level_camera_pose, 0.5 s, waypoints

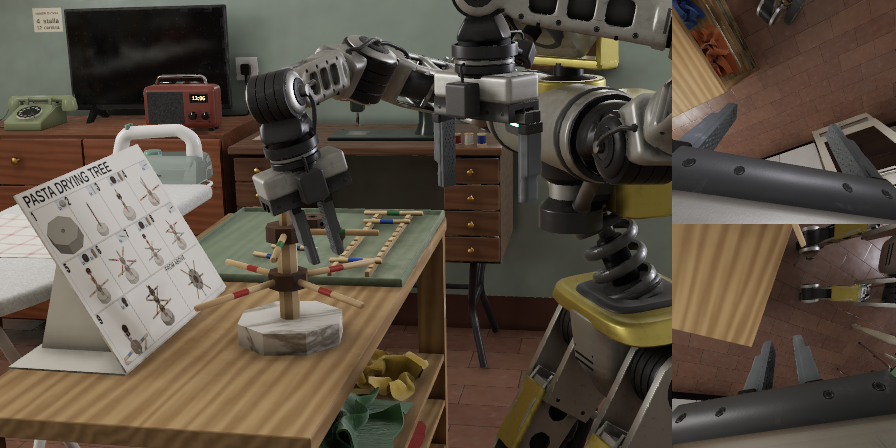R -31 376 1388, 24 97 9, 90 -26 36, 24. L 154 257 1198, 0 100 0, 63 0 -78, 110. Base. Camera 1391, -1 24 97, 100 4 0
R492594597524597509590474536024 L538564550500600500563500422110 B500500500

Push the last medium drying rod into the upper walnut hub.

R493594597524597509590474536024 L539564550500600500563500422110 B417500500
